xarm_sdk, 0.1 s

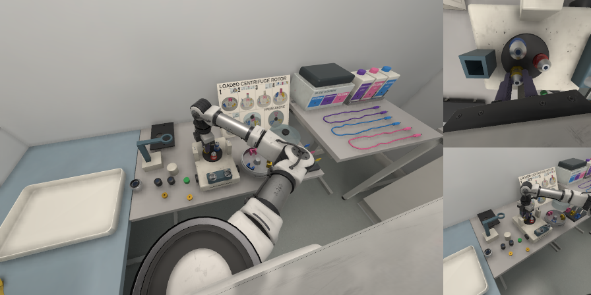R 720 -92 873, 0 0 -100, -98 -21 0, 22. Base. Head -17 50. Camera 243 -23 1451, 61 -19 -77, -30 -95 0
arm.set_servo_cartesian([720.1, -92.0, 873.5, 180.0, 0.0, -77.7])
arm.set_gripper_position(173)
base.move(0.0, 0.0, 0.0)
head.move(-17.3, 50.4)

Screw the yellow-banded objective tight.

arm.set_servo_cartesian([719.8, -92.9, 873.5, 180.0, 0.0, -98.2])
arm.set_gripper_position(3)
base.move(0.0, -0.1, 0.0)
head.move(-17.2, 50.4)
